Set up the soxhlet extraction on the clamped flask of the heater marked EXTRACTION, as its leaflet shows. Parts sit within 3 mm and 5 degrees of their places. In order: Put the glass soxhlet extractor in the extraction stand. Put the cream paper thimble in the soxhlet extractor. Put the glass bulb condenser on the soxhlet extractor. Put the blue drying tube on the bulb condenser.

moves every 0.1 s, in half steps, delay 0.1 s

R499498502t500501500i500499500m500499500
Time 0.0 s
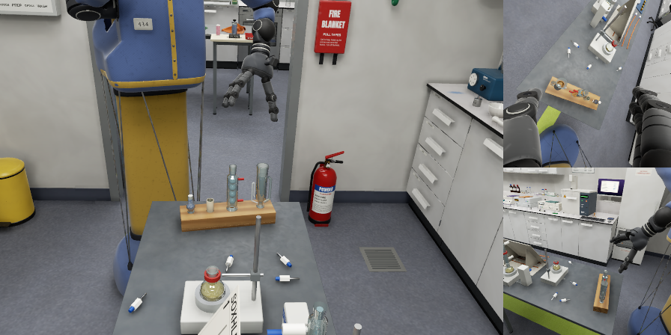C528 R506612562490582444419461456152t500408677i515590678m485590678e443477564

R498500501500504494500t500509500i500491500m500491500e496492501
R498502501499510484500t500512500i500488500m500488500e490476509
R498506499500518471500t500511499i500489499m500489499e480466510
R495510497502526460500t500508499i500490499m500490499e465480481
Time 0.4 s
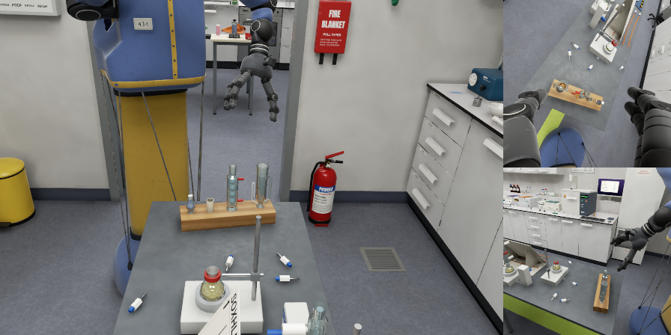C528 R507613562495583444412470463135t500420677i515578678m485578678e441473566

R494512493506532450500t500506500i500489500m500489500e448502447
R495516491511536447500t500506500i500488500m500488500e438520425
R495518491517538447500t500506500i500488500m500488500e430530419
R496518493520538450500t500507500i500488500m500488500
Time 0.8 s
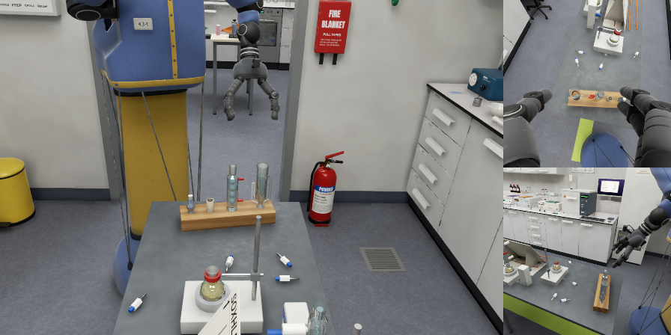C528 R506616560510585448401502483116t500427677i515566678m485566678e433474558

R496516495524538453500t500508500i500495500m500495500
R496516495528540454500t500509500i500495500m500495500
R498518494533542457500t500509500
R498520492537542462500t500499500i500499500m500499500
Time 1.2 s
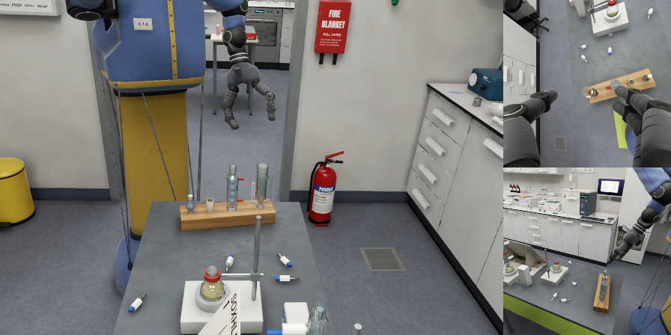C528 R506620559526587458408536516097t500437677i515557678m485557678e418481541

R500520492538542468500t500506500i500492500m500492500e409568425
R502520493541542471500t500502500i500499500m500499500e411570433
R503522495543544475500t500505500
R502524493544544479500
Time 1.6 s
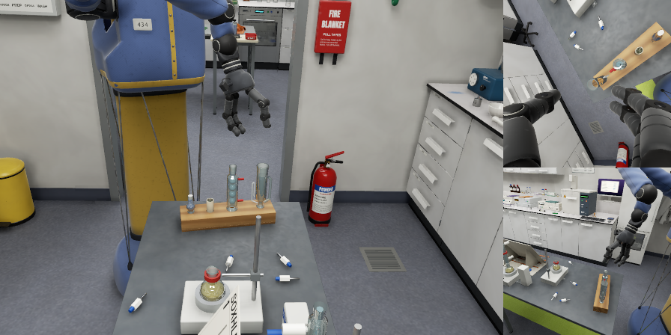C528 R506625557536589473429545554089t500441677i515553678m485553678e400495526

R504528493545546484500
R506532492547546488500
R509536495546546493500
R509540495544546499500e468576476
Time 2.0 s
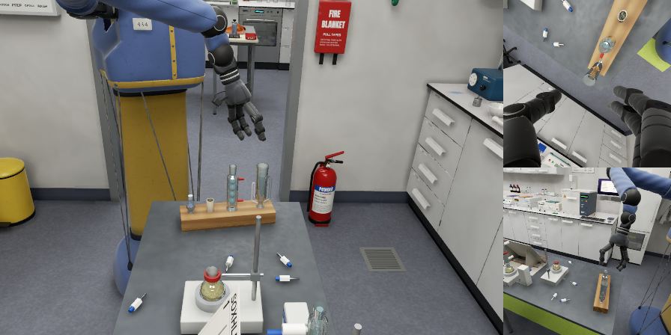C528 R507633555540591492462524589089t500443677i515555678m485555678e384516515

R510540497536540502500e483564484
R513536500528532502500e493556490
R509528502518522503500
R507520502511512503500
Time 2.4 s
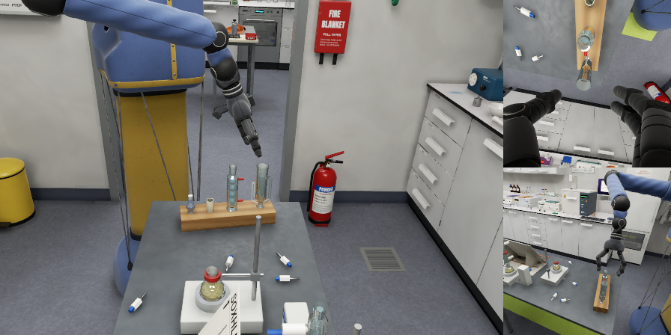C528 R509641554538593503485503599089t500443677i515555678m485555678e382527513

R505512503504506501500
R503508503502504499500
hold
hold
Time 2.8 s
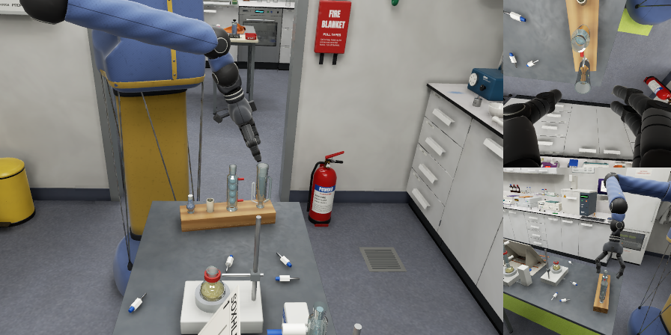C528 R509643554538593504489500599089t500443677i515555678m485555678e382529512

R502500501
hold
R501500504
hold
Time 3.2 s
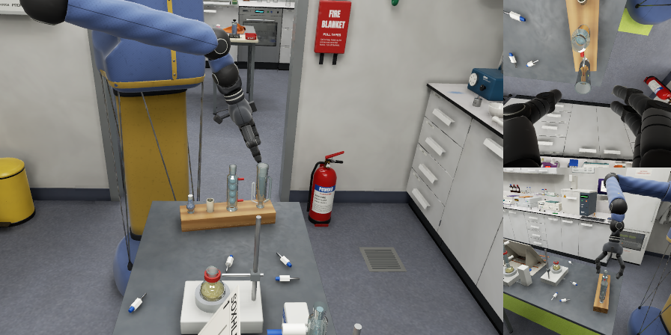C528 R510643554538593504489500599089t500443677i515555678m485555678e383529512

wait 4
R502496506
hold
hold
hold
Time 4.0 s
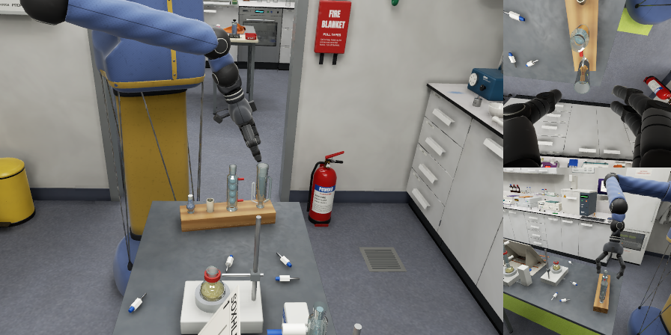C528 R510643555538593504488500599089t500443677i515555678m485555678e383529512

R511512495t500503500i500495500m500495500
R521528487t500510500i500488500m500488500
R529550485t500511500i500488500m500488500
R530562489t500511500i500488500m500488500e526544503
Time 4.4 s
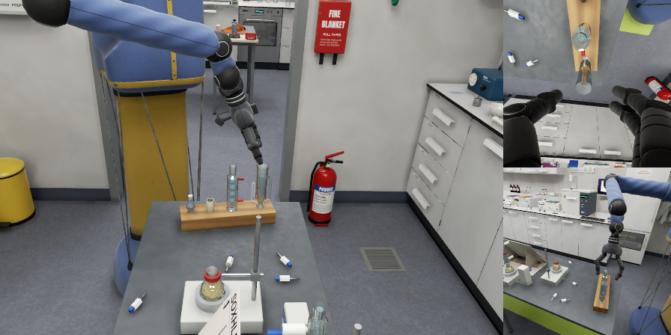C528 R511646553537593504488500599081t500447677i515550678m485550678e384532513

R522558496500500500500t500505500i500495500m500495500
R513544502t500505500i500496500m500496500
R507526504
R506516505t500510498i500492499m500492499
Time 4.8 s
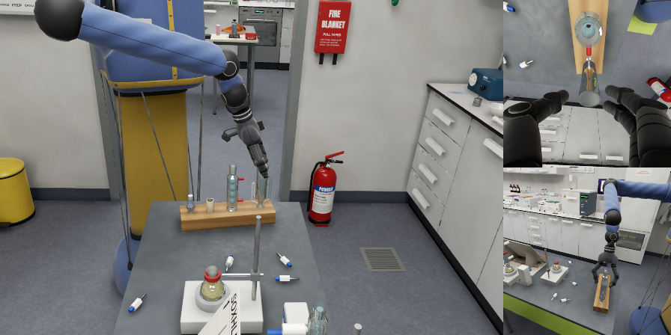C528 R516658551537593505488500599061t500457677i515540678m485540678e389539513

R503508503t500503500i500498500m500498500
R502504501t500499500i500501500m500501500
R502500501t500497501
hold
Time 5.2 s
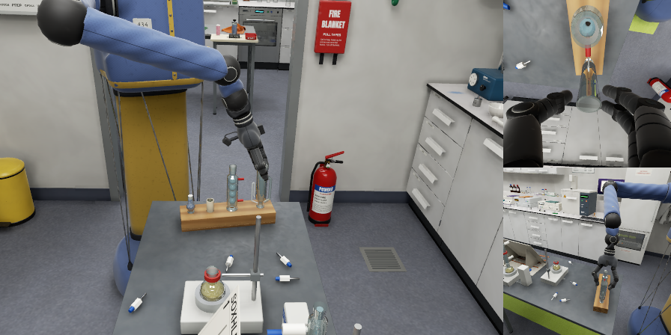C528 R517661551537593504488500599053t500461676i515537678m485537678e390542513

hold
Rt500505500i500496500m500496500
hold
Rt500506500i500495500m500495500
Rt500506500i500495500m500495500
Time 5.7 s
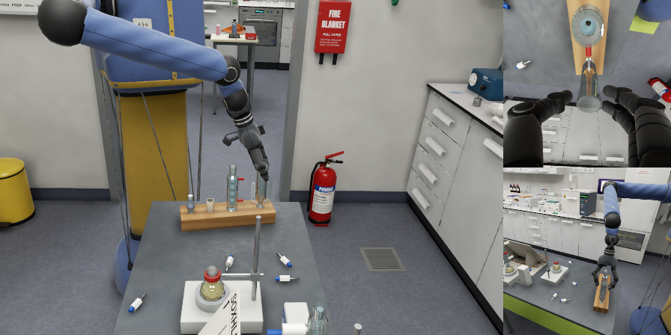C528 R517661552537593504488500599049t500464677i515535678m485535678e390542513

Rt500506500i500495500m500495500
Rt500506500i500496500m500496500
Rt500506500i500496500m500496500
Rt500506500i500496500m500496500
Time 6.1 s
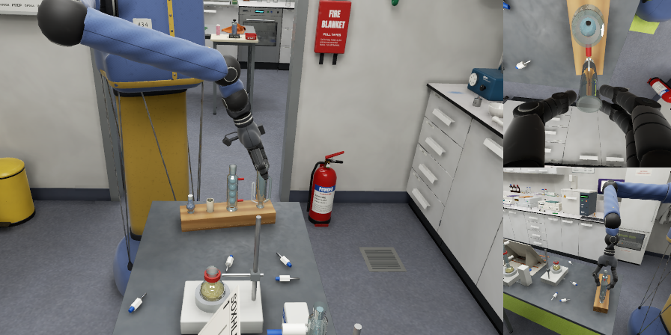C528 R517661551537593504488500599037t500471677i515530678m485530678e390542513

Rt500501499i500501500m500496500
Rt500500499m500496500
Rt500502499i500499500m500501500
Rt500513496i500490498m500493498
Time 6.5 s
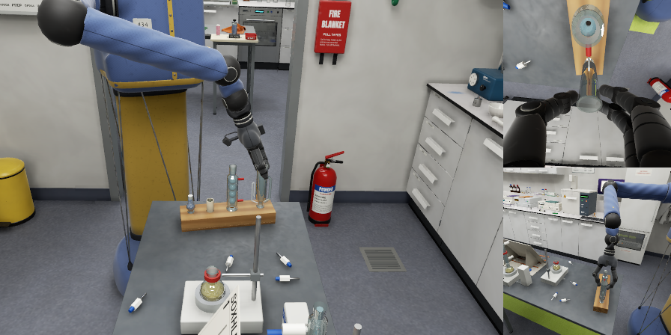C528 R517661551537593504488500599033t500473677i515530678m485526678e390542513

Rt500522493i500484496m500487496
Rt500521492i500483495m500485495
R501494502t500520492i500482495m500485495
R501478502t500520492i500481494m500484495
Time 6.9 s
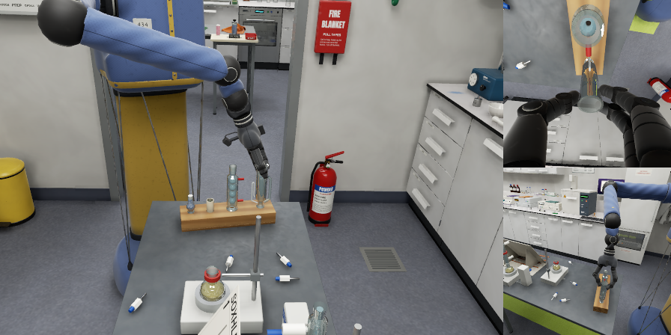C528 R517661551537593505488500599028t500477676i515530678m485525678e390542513

R501458502
R502442499500502500500e496462501
R500436494500504500500t500521491i500480494m500484495
R499444469500516500500t500524490i500478493m500482494
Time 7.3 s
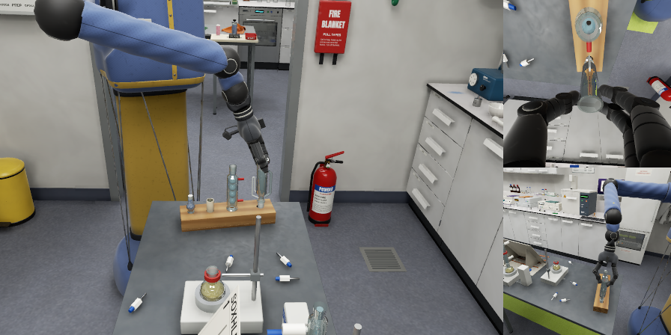C528 R517652551538593504489500599028t500477676i515529678m485525677e389534513

R497458442500528500500t500527488i500476492m500480493
R499468427500534500500
R495474422499536502500e487488498
R493478421499538502500e489484499
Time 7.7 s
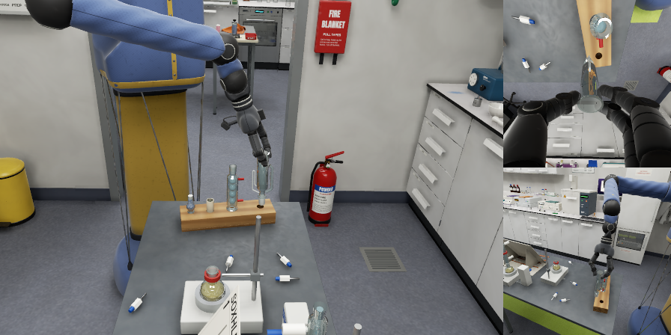C528 R516644540538593498506500600027t500477676i515529678m485525677e385532513

R490478424498538501500
R488478424498538501500
R486476425498538501500
R484476425498538501500
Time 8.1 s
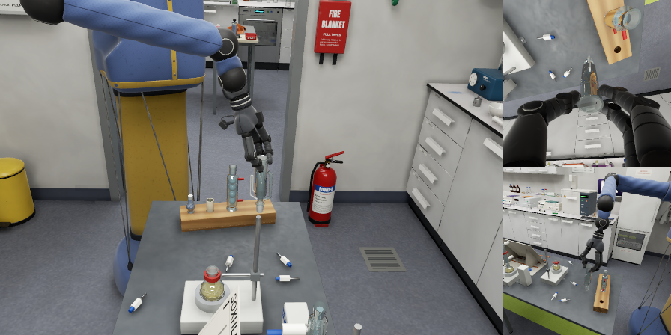C528 R513639521535593487536500593027t500477676i515529678m485525677e382529512

R482476426498538501500e494490500
R480476427498538501500e492486500
R478476427498538501500
R478474427500538500500
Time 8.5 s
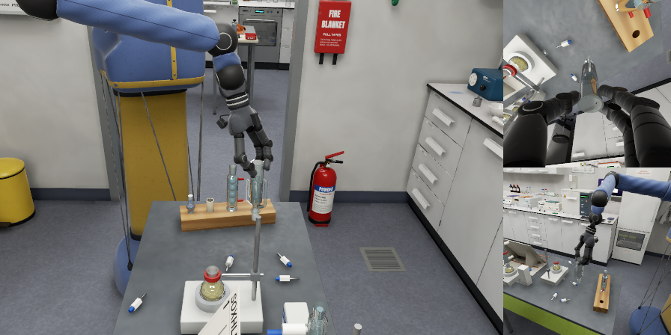C528 R509635504530593478560500580027t500477676i515529678m485525677e380526512

R476474428500538500500
R474476426498538501500
R472478429498538501500
R472476429499538502500e509490503
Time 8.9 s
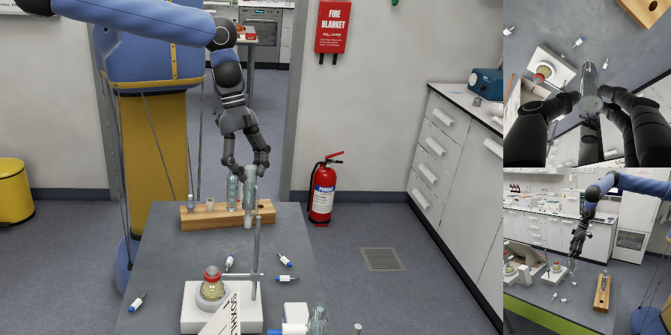C528 R503630488523593471580499560027t500477676i515529678m485525677e378525512

R470474430499538502500e514488504
R470472430498538501500e511492503
R466474429498538501500e511494503
R466474429498538501500e516486506
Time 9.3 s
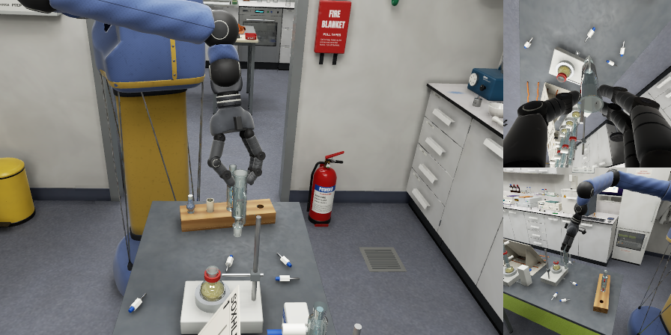C528 R497626474515593466592499539027t500477676i515529678m485525677e379523513

R466476429498538501500e526468511
R467476431498538501500e528474510
R466478435498536501500t500526489i500475491m500479492e530480510
R472498448499530502500e528490510
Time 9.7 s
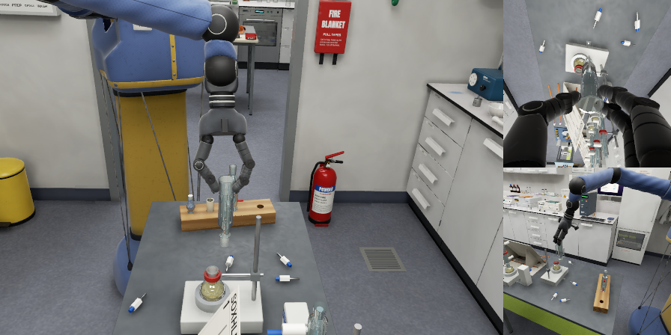C528 R488621456504593463600499509027t500477676i515529678m485525677e384516515

R480514460498520501500e529502506
R490520480498512501500
R496516495
R501508504
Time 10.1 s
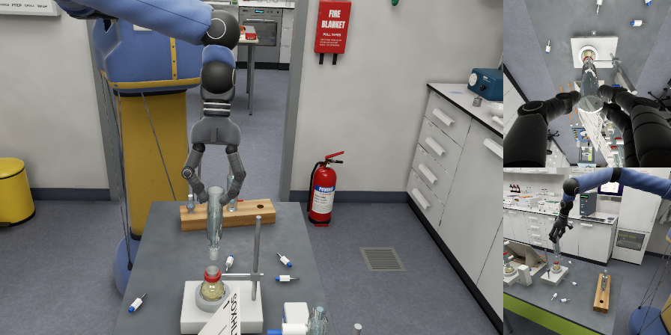C528 R484624449499593463600500496027t500477676i515529678m485524677e387516516

R501504504
hold
hold
R501498504
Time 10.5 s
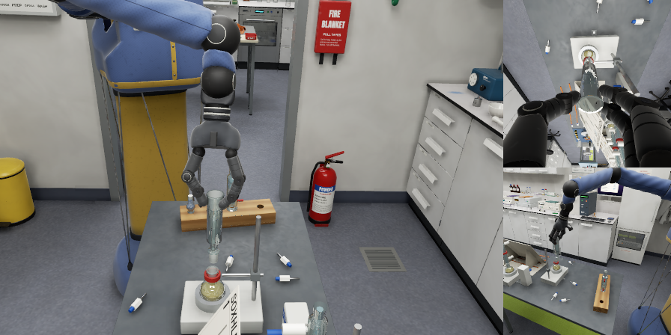C528 R484626449498593462600500495027t500477676i515529678m485524677e387517515

hold
hold
hold
R500498492502500499500
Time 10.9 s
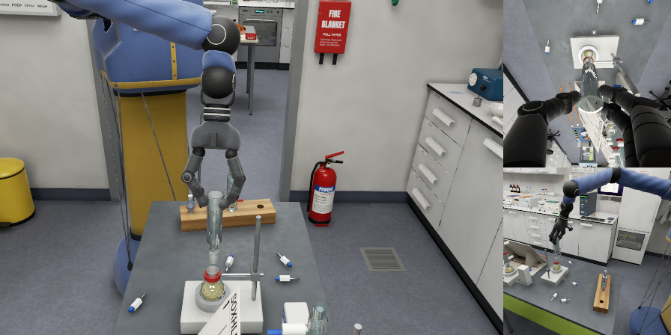C528 R484626449498593462600500496027t500477676i515529678m485524677e387517515

R497500482504498499500
R495500476506498498500
R496500478506498498500
R497498484504500499500
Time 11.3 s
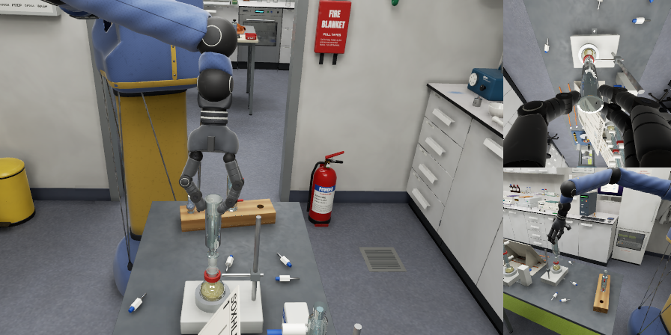C528 R483627445500594466600499496027t500477676i515529678m485524677e387519515

R500496492502500499500
R501494498
R500496500
R500496500500500500500
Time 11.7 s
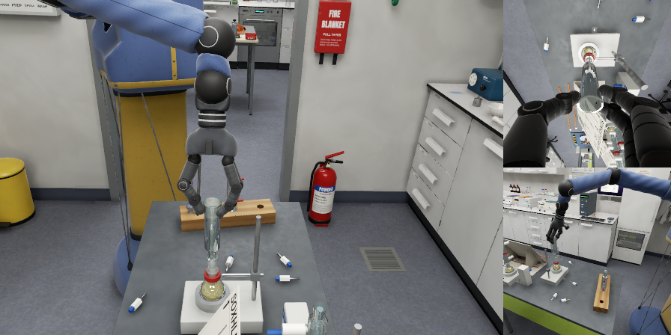C528 R483627442500594467600499497027t500477676i515529678m485524677e387520515

hold
hold
R501498504
hold
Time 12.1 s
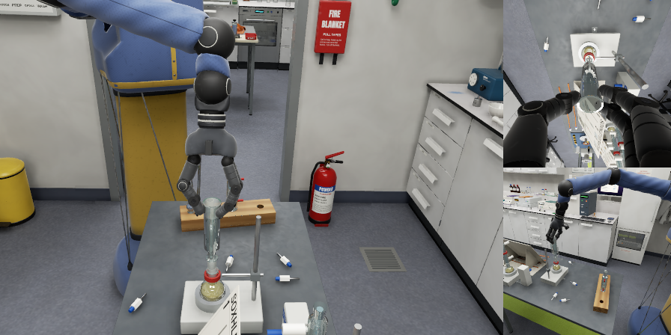C528 R482627442500594467600499497027t500477676i515529678m485524677e387520515

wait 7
R501500504
R501504504502500499500
R501508504
R501508502
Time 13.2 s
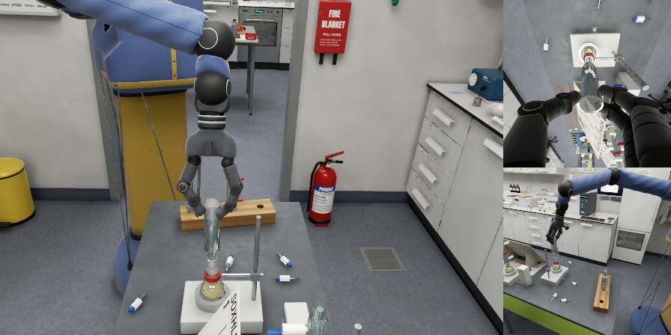C528 R482629442500595468600499497027t500477676i515529678m485524677e387521515

R501508504
R501496504
hold
hold
